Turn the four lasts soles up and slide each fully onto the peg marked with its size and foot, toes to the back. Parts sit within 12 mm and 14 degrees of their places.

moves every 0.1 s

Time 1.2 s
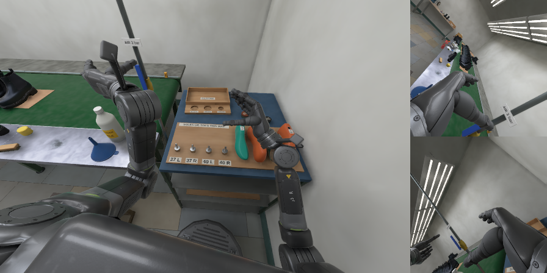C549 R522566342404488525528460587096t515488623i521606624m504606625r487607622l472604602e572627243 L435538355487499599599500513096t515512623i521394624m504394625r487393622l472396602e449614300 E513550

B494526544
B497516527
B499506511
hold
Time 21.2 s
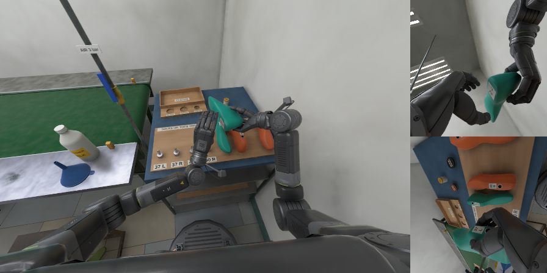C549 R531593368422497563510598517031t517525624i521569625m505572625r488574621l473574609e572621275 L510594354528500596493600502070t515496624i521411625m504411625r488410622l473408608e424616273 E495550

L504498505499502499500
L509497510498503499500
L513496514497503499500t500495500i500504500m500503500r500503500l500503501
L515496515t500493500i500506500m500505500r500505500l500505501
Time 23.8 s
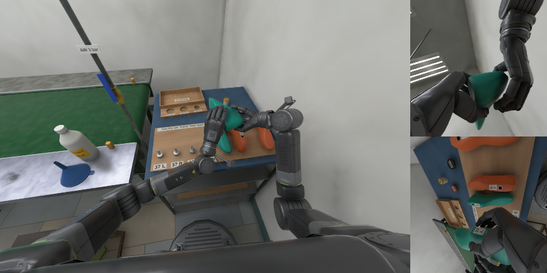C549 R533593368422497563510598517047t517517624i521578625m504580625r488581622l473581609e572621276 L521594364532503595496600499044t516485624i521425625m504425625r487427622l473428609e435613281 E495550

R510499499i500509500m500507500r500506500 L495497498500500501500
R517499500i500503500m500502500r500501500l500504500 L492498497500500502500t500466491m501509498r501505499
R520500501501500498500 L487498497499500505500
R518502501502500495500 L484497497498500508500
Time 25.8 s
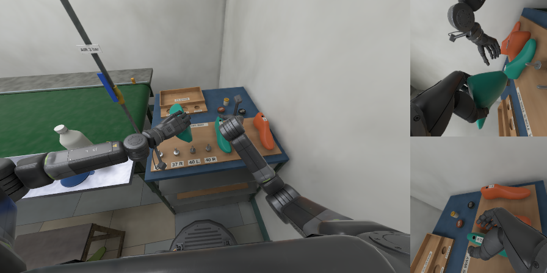C549 R529611381461546580591532525058t516511624i521584625m504584625r488584622l473586609e569618282 L474604360506554584411540481044t516484624i521425625m504425626r487428622l473428609e383571279 E495550

R492502504499506481500 L464505495495503519500t498466490
R492503504499505480500 L462505495496503519500
R492505503499505482500 L462504495496503519500
R493508502499504485500 L461504495496503519500
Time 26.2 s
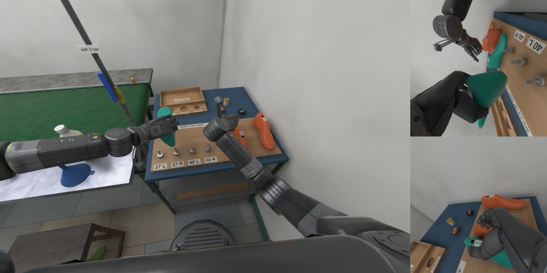C549 R526613383481555581598508518058t516511624i521584625m504584625r488584622l473586609e563615288 L458608358495559580402514483044t516484624i521425625m504424626r487428622l473428609e377554276 E495550

R495513501499503490500 L463504495496503517500
R498517500499502494500 L468508496497502515500e499468496
R500517499e499501498 L477512497498502511500e501480500
R501512499 L485516498498501508500e502495502
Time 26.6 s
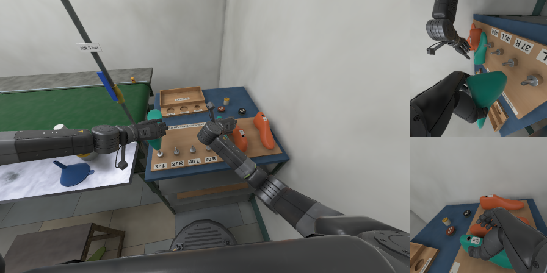C549 R525620383487557581599500515058t516511624i521584625m504584625r488584622l473586609e560616289 L445612357486561578401495486044t515484624i521425625m504424626r487428622l473428609e376542274 E495550

R502505500e501500500 L492516499499501505500e500505502
Re500500499 L497518498e500512502
L500511499e500511500
L501507498t498468491e500509500
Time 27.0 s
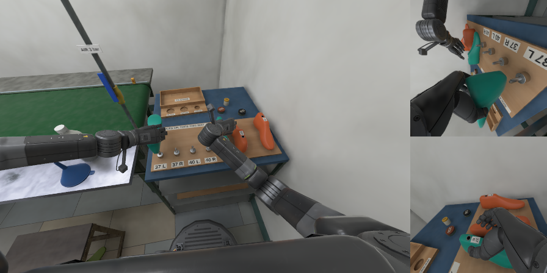C549 R525621383487557581599500516058t516511624i521584625m504584625r488584622l473586609e560615288 L443619357485561578401492487044t515484624i521425625m504424626r487428622l473428609e376545274 E495550

L502504498e500506500
Le500502500
hold
L501498499
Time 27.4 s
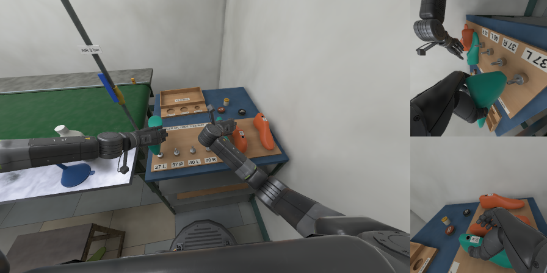C549 R525622383487557581599500516058t516511624i521584625m504584625r488584622l473586609e560616288 L444621357485561578401492487044t515484624i521425625m504424626r487428622l473428609e376547274 E495550

hold
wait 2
L502497499
R502499499 L503496499
R503499499
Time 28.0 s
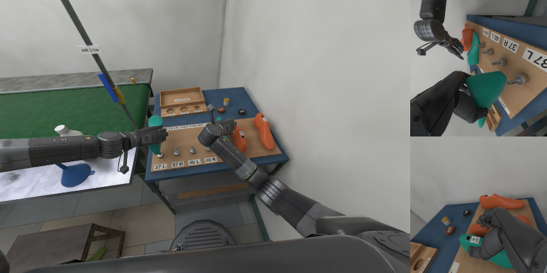C549 R525622383487557581599500516058t516511624i521584625m504584625r488584622l473586609e560616288 L444620357485561578401492487044t515484624i521425625m504424626r487428622l473428609e376547274 E495550

hold
hold
hold
R500500499 L501499499501500500500
R500502500 L501500499502500500500
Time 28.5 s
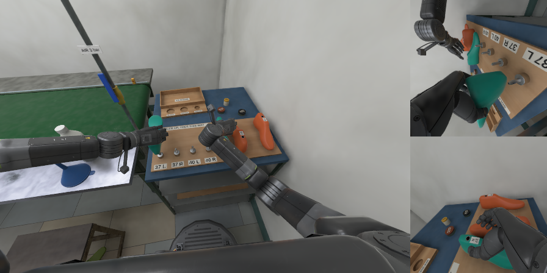C549 R525622383487557581599500515058t516511624i521584625m504584625r488584622l473586609e561616288 L444620357485561578401493487044t515484624i521425625m504424626r487428622l473428609e376547274 E495550

R500506502 L500501498504500500500
R500510503 L499503498505500501500
R500514503499499499500 L500504498505501501500
R500516504 L500504498504501501500
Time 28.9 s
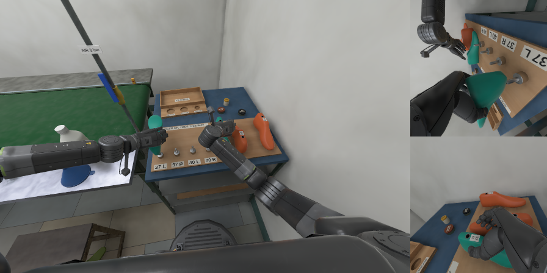C549 R525625385487557581599500516058t516511624i521584625m504584625r488584622l473586609e560616288 L443622357485557581401493487044t515484624i521425625m504424626r487428622l473428609e375552272 E495550

R501516503 L500506498
R501515502t499504500i500497500m500497500r500497500l500498500 L501508498
R501515500t499506500i500491500m500492500r500492500l500492500 L502512499500500501500
R501513499i500489500m500489500r500489500l500489500 L502515500499500501500
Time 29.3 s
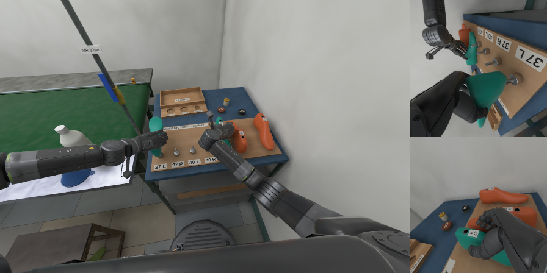C549 R525632386487558580599499516054t515512624i521582625m504582625r488582622l473584609e559616287 L443625357485555582401493487044t515484624i521425625m504424626r487428622l473428609e375557272 E495550

R501510499t500504500i500495500m500495500r500495500l500497500 L501517500498500501500t500468491
R501508499t500504500i500497500m500496500r500496500 L502516500497500501500t499475495i499514497m500508498r501504499
R500505499 L502510500t499491499i500505499m500503499r500501500
Rt500504500r500499500l499501500 L501504499t500501500i500499500m500499500r500499500l500499500
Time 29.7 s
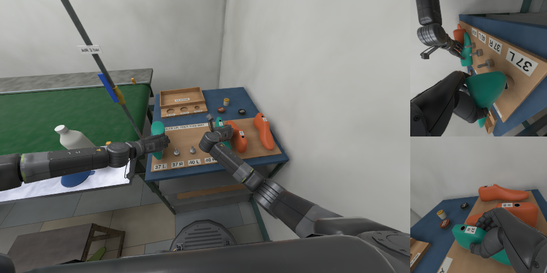C549 R525637386487558580599499516040t515519624i521573625m505573625r488574622l473579610e559617286 L443633357484558580401491487045t515484624i521424625m504424626r488428622l473428609e377560274 E495550

Rt500505500i500497500r500499500l499502500 L501500499t500501500i500499500m500499500r500498500l500498500
R501499499t501510498i500495499m500498499r500498499l500501500 Lt499501500i500498500m500498500r500497500l500497500
Rt501509498l500501500 Lt499501500i500498500m500497500r500497500l500497500
Rt501509498i499497499m500497499 Lt499504500i500496500m500496500r500495500l500495500
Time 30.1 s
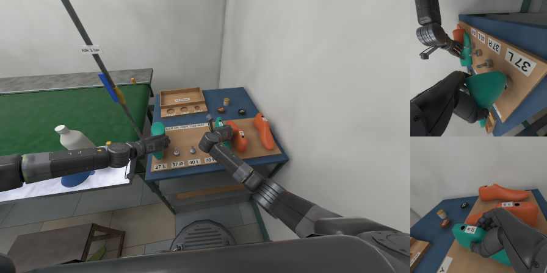C549 R525637386487558580599499517035t515521624i521570625m505572625r488574621l473581610e558617286 L443633357484557580401491487050t515487624i521422625m504421626r487425622l473425610e377560274 E495550

Rt501517496i499493498m500495499 Lt500507500i500494500m500494500r500491500l500490500
Rt502527492i499488497m500493498r500497500 Lt500504500i500496500m500496500l500491500
Rt502530491i500487497m500492498r500496500 Lt501501500l500494500
Rt502530490i500485496m500491497 Lt500499500
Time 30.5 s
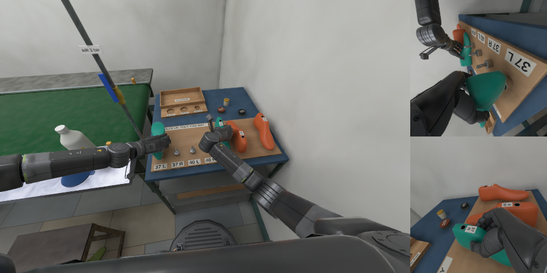C549 R525637386487558580599499516033t516523624i521569625m504571625r487574622l473581610e558617286 L443633357484557580401491487060t515492624i521417625m504416626r487416622l472414610e377560274 E495550

R502498499t502530490i500484496m500490497r500495499 L501497499t500499500e500495502
R502496499 L501494499t500499500
R502489499t501530490m500490498e503498504 L501487498
R501480500e503495506 L501480496
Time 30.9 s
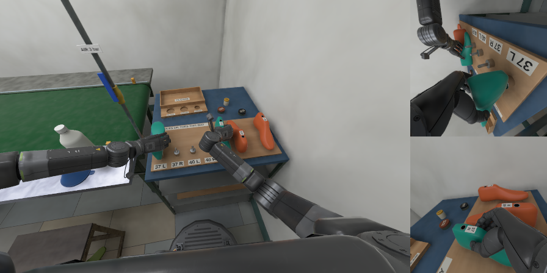C549 R525636386487558580599499516032t516523624i521569625m504571625r487574622l473581610e559617286 L443632357484558580401491487059t515491624i521417625m504416626r487416622l472414610e377557274 E495550

R500467500e502494508 L502474495
R500461498e501494509 L502471494
R501465498 L501476495
R501477499 L501484496
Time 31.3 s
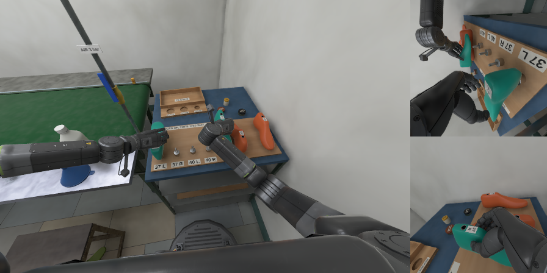C549 R525622386487558580599499516032t514523624i521569625m504571625r487574622l473581610e560615290 L444621355484557580401491487059t515491624i521417625m504416626r487416622l472414610e375549273 E495550

R501489499 L501492498
hold
R501498499
hold
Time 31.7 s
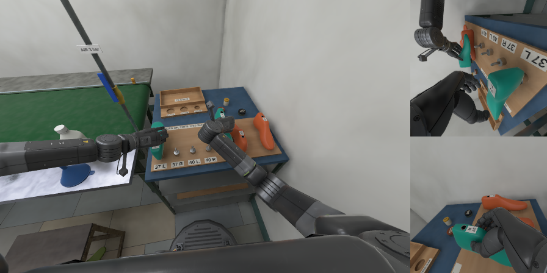C549 R525620386487558580599500516032t514523624i521569625m504571625r487574622l473581610e559614290 L444619355484558580401491487059t515491624i521417625m504416626r487416622l472414610e375547273 E495550

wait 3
L502499499
hold
L501499499
hold
hold
R501495499 L501497499t500505500i500494500m500495500r500494500l500495499
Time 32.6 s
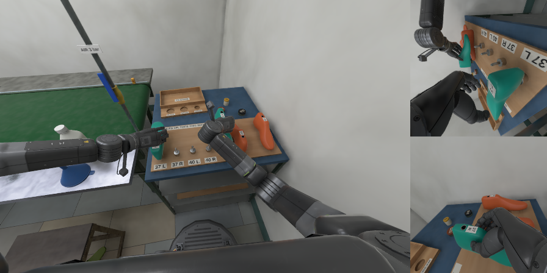C549 R525620386487558580599499516032t514523624i521569625m504571625r487574622l473581610e559614290 L444619355484558580401491487059t515491624i521417625m504416626r487416622l472414610e375548273 E495550

R500492500500499501500 L502494499499500499500
R499490502502496502500 L503490499498498497500
R497490503503493504500 L505488499496496494500
R495492505505489506500 L507490499494494490500
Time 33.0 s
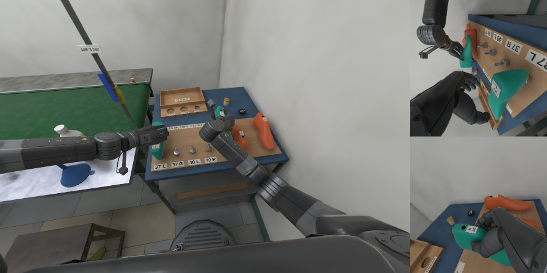C549 R524617387481556581598502521032t514523624i521569625m504571625r487574622l473581610e561614290 L445617355485561578401495485069t515495624i521411626m504411626r487410622l472409609e375545273 E495550

R492494506506486508500 L508491499492493486500
R490496505507484509500 L508493499491492484500
R489496503507483509500e522502493 L509492499491491484500
R489494501508483509500e523501493 L509492499491491484500
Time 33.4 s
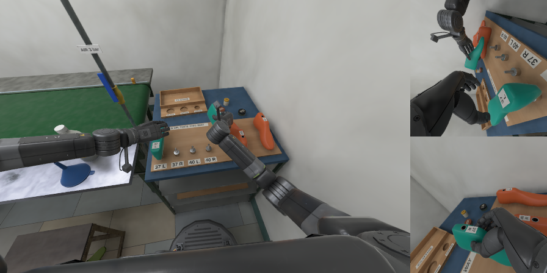C549 R518616390458545579590510542032t514523624i521569625m504571625r487574622l473581610e568615288 L448614355490572569404512474069t515495624i521411626m504411626r487410622l472409609e375546272 E495550

R489493500508483510500t504529490m501490496e522500493 L510492499490491483500
R488492498509483511500e520501492 L511492500490492483500
R489490496509484511500e519501492 L511491500491492483500
R489489494509485511500e517501491 L511490499491492483500
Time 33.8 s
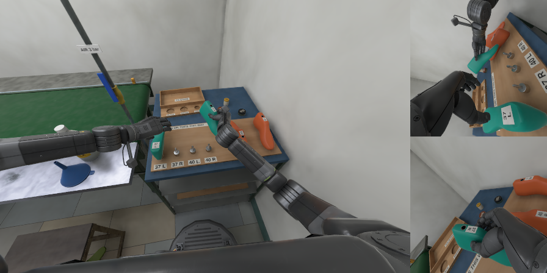C549 R512613389435529571576515563032t515523624i521569625m504570625r487574622l473581610e576616284 L452612354501582558413530460069t515495624i521411626m504411626r487410622l472409609e375548272 E495550

R491488493509486512500e515500491 L511489499491493483500
R491487491510486512500e514501490 L512488500490493483500
R492486490511486512500e511503489 L512488500490493483500
R493485488512486512500e506506486 L512487500490493483500
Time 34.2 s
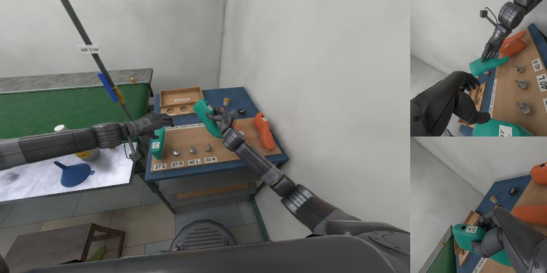C549 R508608386421511561562517577032t515523624i521569625m504570625r487574621l473581610e581616280 L456608354514587548425541448069t515495624i521411625m504411626r487410622l472409609e375550272 E495550

R495483487512487513500e498509483 L511487500490494483500
R496483485512488513500e494511482 L511486500490494483500
R497483484512488512500e493510484 L512486500490494483500
R498483483513488512500e491510484 L511486500490494483500
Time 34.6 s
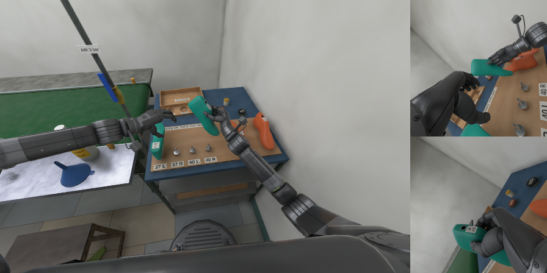C549 R505601380411485543542512590031t515523624i521569625m504570625r487574621l473581610e580620274 L462603354534587536444550434069t515495624i521411625m504411626r487410622l472409609e375551272 E495550

R500482482514489512500 L511484500490494483500
R502483480515490512500 L511484500489495483500
R503484479515490512500e485509486 L511485500489495483500
R504485477515490512500 L510484501489495483500
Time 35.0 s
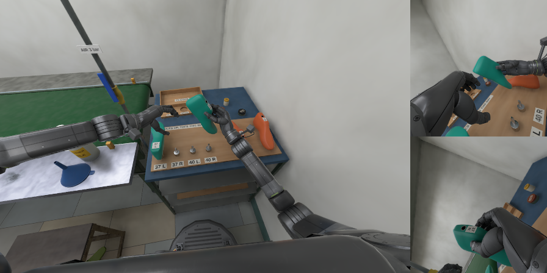C549 R505594372410464525527499596031t515523624i521569625m504570625r487573621l473581610e576624268 L467597354552581527461550423069t515495624i521411625m504411626r487410622l472409609e375553273 E495550

R504486476516490511500 L509484500488495484500
R505488475517491510500e491504494 L509484500488496484500
R506490474517492510500e494502497 L510484500488496484500
R507492475515493510500e496501498 L511485501488496484500
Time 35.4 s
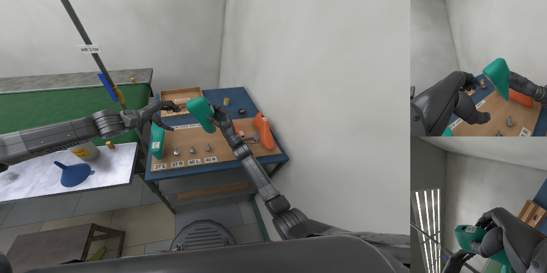C549 R507589361414449504516480597031t515523624i521569625m504570625r487573621l473581610e572625265 L471590355568571517478543413069t515495624i521411625m504411626r487410622l472409609e376553274 E495550

R507493477513494508500e499500500 L512485500489497486500
R505495483510495506500e502499502 L516490500491497489500
R504497489506497504500e503499503 L520494500494498492500
R502498495503499502500 L524500499497499495500
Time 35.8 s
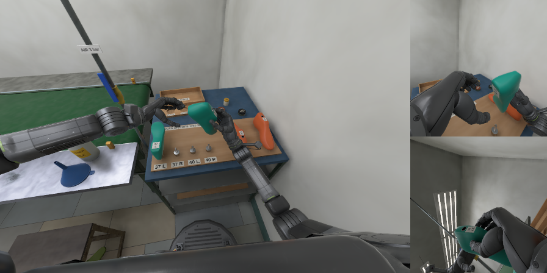C549 R510588354419442490512468594031t516523624i521568625m504570624r487572621l473581610e572625265 L477586355579561512488534407069t515495624i521411625m504411626r487410622l472409609e378557276 E495550

L523501500
L518502499
L511501499
L505500498
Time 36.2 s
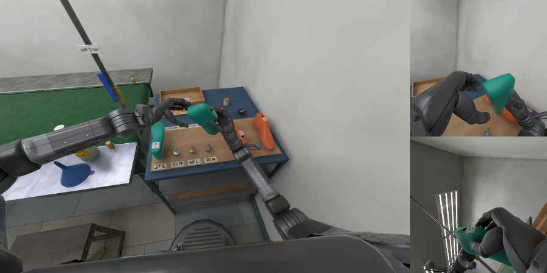C549 R510588354419442490512467594030t516524624i521568625m504570624r487572621l473581610e572625265 L484587355580559511488533406069t515495624i521411625m504411626r487410622l472409609e381564279 E495550

Rt501529491r501497500 L502499499500500500500
hold
hold
hold
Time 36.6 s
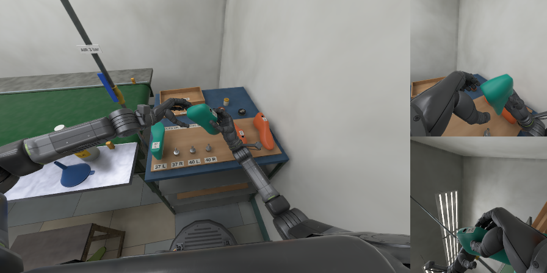C549 R510588354419442490512467594030t515524624i521568625m504570624r488572621l473581610e572625265 L485587355580559511488533406069t515495624i521411625m504411626r487410622l472409609e381564280 E495550

L502500498500500499500
L504502498499500496500
L508506499498501492500
Rr500496499 L510508500498502489500
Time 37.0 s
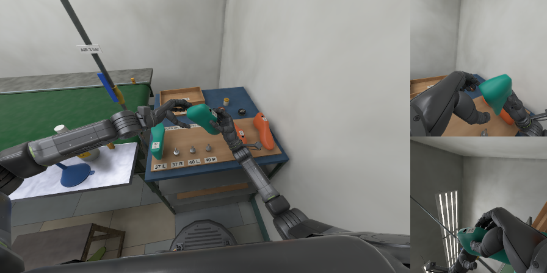C549 R510588354419442490512467594030t515524624i521568625m504570624r488571621l473581610e572625265 L486588355582557511490533406069t515495624i521411625m504411626r487410622l472409609e382567280 E495550

L511511500497502487500
L511511500497502485500
L511510500497502485500
L511507500498501487500t500497500i500502500m500503500r500502500l500503501
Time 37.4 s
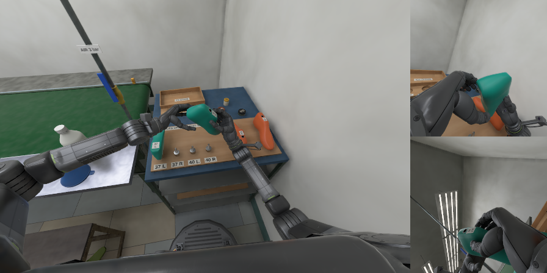C549 R510588354419442490512467594030t515524624i521568625m504570624r488571621l473581610e572625265 L491592356592538505493530405069t515495624i521411625m504411626r487410622l472409609e386577280 E495550

L513503500499501491500t500495500i500505500m500505500r500505500l500505501
L515500499499501495500t500495500m500505500
L516496499t500496500i500505500m500505500r500505500l500503500
L516496498t500496500i500505500m500506500r500505500l500503499
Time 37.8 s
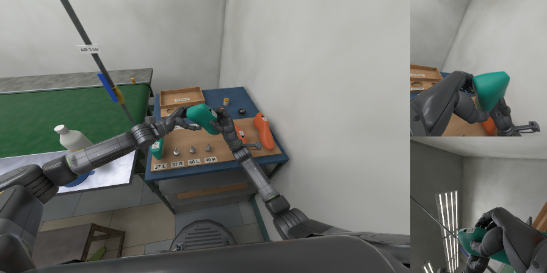C549 R510588354419442490512467594030t515524624i521568625m504570624r488571621l473581610e572625265 L497593356595530504494529405059t515490624i521416625m504417626r487415622l472414610e390583281 E495550

L513496498t500496500i500505500m500506500r500505500l500503500
L508497498t500496500i500505500m500506500r500505500l500504500
Lt500496500i500505500m500506500r500505500l500505500
L501499498t500496500i500505500m500506500r500505500
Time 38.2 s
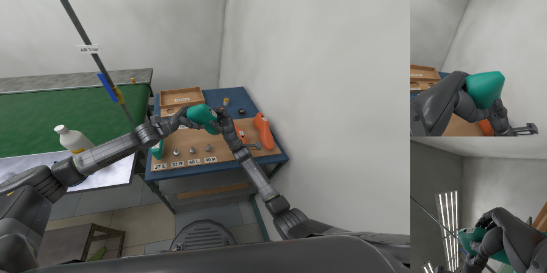C549 R510588354419442490512467594030t515524624i521568625m504569624r488571621l473581610e572625265 L500592356595530504494529405048t515486624i521422626m504424626r487422622l472420609e392585282 E495550

Lt500501500i500502500m500501499r500505500l500504500
Lt501488498i499506499m500504498r500506500l500506500
Lt502475496i499512498m500507498
Lt502466491i499517496m500510497r500505499
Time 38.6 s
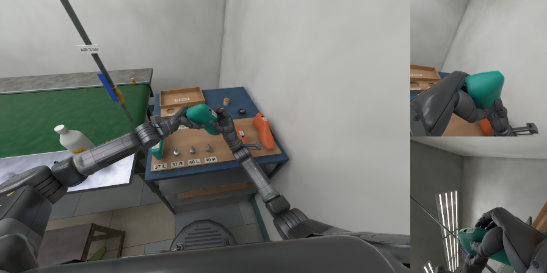C549 R510588354419442490512467594030t515524624i521567625m504569624r488571621l473581610e572625265 L500592355595530504494529405045t515485624i521424625m504425625r487427622l472427609e393586282 E495550

Lr501506498
Lt502467491i500519496m501512497l500503500
R500498499501500501500
Lr500505499
hold
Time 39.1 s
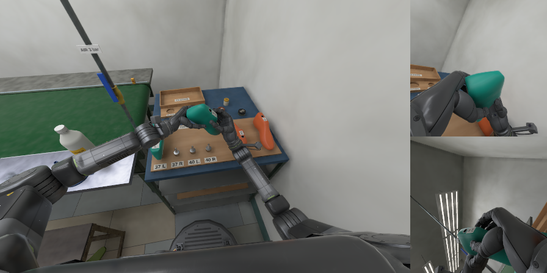C549 R510588354420441490512467594030t515524624i521568625m504569624r488571621l473581610e572625265 L500592355595530504494529405044t516484624i521425625m504426625r488427621l472430609e393585282 E495550

hold
R501498499500500500500t501515496i500492498m500496499r500499500
Rt500499500i500499500m500499500r500499500
R502497498i500501500m500501500r500501500l500501500
Rt500499500i500502500m500502500r500502500l500502500
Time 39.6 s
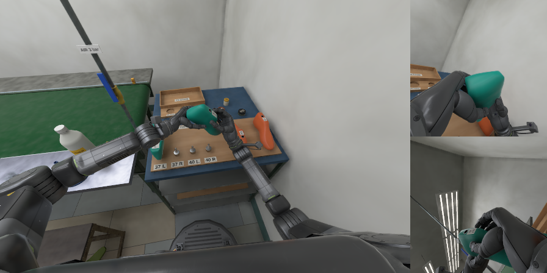C549 R510587354420441489512467594033t515521624i521568625m504570624r488571621l473582610e572625265 L500592355595530504494529404044t515484625i521425625m504426625r487427621l472430609e393586282 E495550

R502498498t500499500i500503500m500503500r500504500l500503500
R502498499t500498500i500503500m500503500r500504500
R504497499t500492500i500509500m500509500r500508500l500505500 L499498499
R507496498t500489500i500512500m500511500r500512500l500508499 L498499499
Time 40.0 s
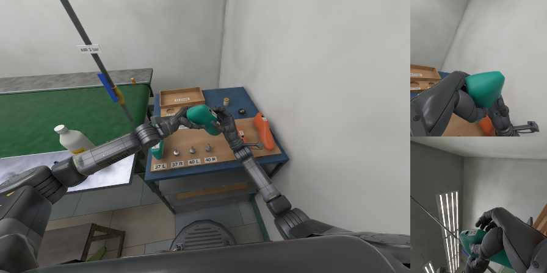C549 R511586354420441490512467594045t515516624i521575625m504577624r488578621l472588610e573625265 L500592355595530504494529405044t515484625i521425625m504426625r487427621l472430609e393586282 E495550

R513494497t500492500m500508501r500508500l500505499 L496501499502500501500
R518492498i500505500l500503499 L495503499503500503500
R522491502499502499500l500501500 L494505498505501506500t501466490
R523491507497505498500l500499500 L494505497507502508500
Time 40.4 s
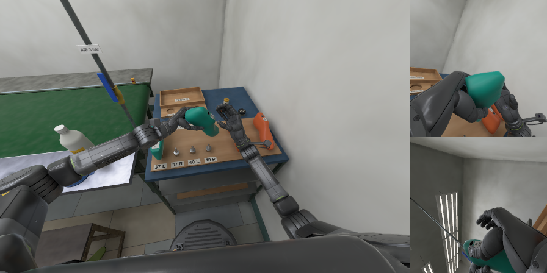C549 R517584354419442491513467594057t515511624i521583625m504583625r488584621l472592608e578624264 L498594355594534504493532406044t515484625i521425625m504426625r487427621l472430609e391584281 E495550

R520495513495509497500l500497501 L496505495510502511500
R517498519493512496500l500496501 L497505494512502514500
R515501524491514494500l500496500 L497505493513503515500
R514503526490515494500 L496505495514503516500
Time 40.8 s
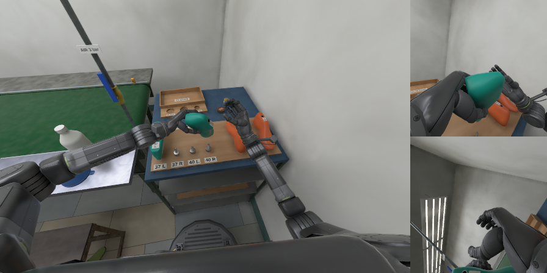C549 R525584364415448511527476593058t515510624i521583625m504583625r488584621l473586609e581624263 L496599354585552508481546413044t514484624i521425625m504426625r487427621l472430609e389580282 E495550

R515505526489516494500 L496505495514503516500
R516506525489516494500 L495505495513503516500
R519507524489516494500 L493506496513503516500
R520507523489516494500 L493506496513503517500
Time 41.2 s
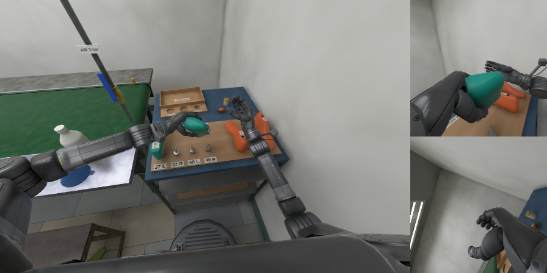C549 R531587374416457534544486589058t515510624i521583625m504583625r488584621l473586609e580624263 L494602353574566515468554422044t514484624i521425625m504426625r487427621l472430609e387575282 E495550

R522507522488516494500 L493506497512503517500
R524508521488515494500 L492505498512503517500
R525509519488515494500 L491506499512503517500
R525510518488515494500 L491505498512503516500
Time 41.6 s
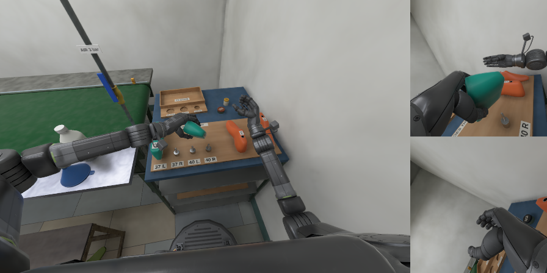C549 R542592385425474560563496577058t515510624i521583625m504583625r488584621l473586609e579624264 L489606353555579526449556435044t514484624i521425625m504426626r487427621l472430609e385569283 E495550

R526511516487515494500 L490505499512503517500
R527511514487514495500e502498506 L489505499512504517500e498481504
R528511512487514495500 L489504500512504517500e498480504
R528511511487514494500 L489504500512504517500e499483503
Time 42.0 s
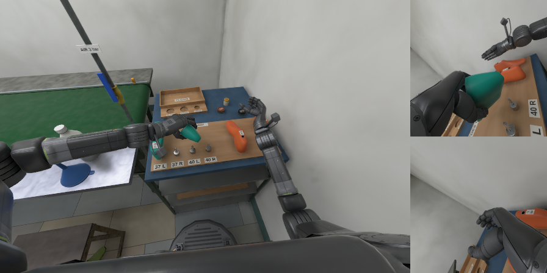C549 R552597391435490575576503565058t515510624i521583625m504583625r488584621l473586609e579623266 L485609353539585536435553446044t514484624i521425625m504426626r487427621l472430609e385562284 E495550

R528511508486513494500 L488503501512503517500e500484503
R528511506486512494500 L488502501512503517500
R529512504486513493500 L487502501511504518500
R529512503486512493500 L488501500511504517500
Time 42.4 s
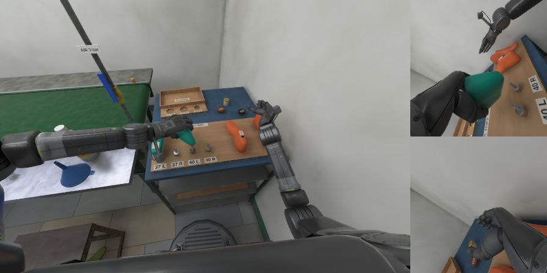C549 R566604395452513587588507547058t515510624i521583625m504583625r488584621l473586609e580622268 L478611355518585550419542458044t515484624i522425625m504426626r487428621l472430609e384556285 E495550

R529511501485512493500 L487500501511504517500
R529510499485512493500 L487501501511504517500
R527509497485511493500e507493511 L487499502511505518500
R527508496485511493500e508492511 L487499501511505518500
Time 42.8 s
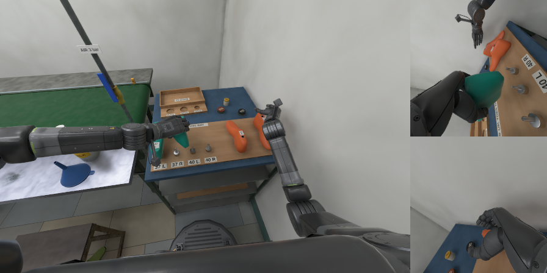C549 R576609395467533588594507533058t515510624i521583625m504583625r488584621l473586609e582620272 L473612356503580560410528468044t515484624i522425625m504426626r487428621l472430609e385550286 E495550

R527507494485510492500 L488497502511505518500
R526508493486510492500 L488497502511505517500
R521511493488508494500 L488496501510505517500
R515515494491506495500 L488497501510505517500
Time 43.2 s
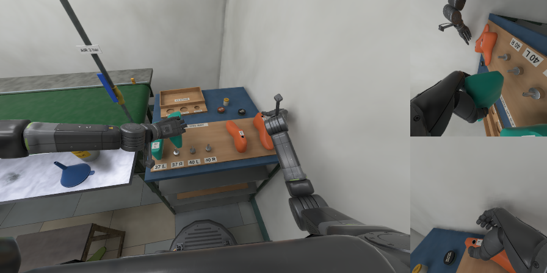C549 R588615392483554583598502518058t515510624i521583625m504583625r488584621l473586609e584618276 L467611358489567573403507478044t515484624i522425625m504426626r487428621l472430609e385545287 E495550

R509517496494503497500 L490499502509504515500
R505517497 L492504501508504512500
R501513498499501500500 L495510500506503509500
R500508498 L496516499504502506500
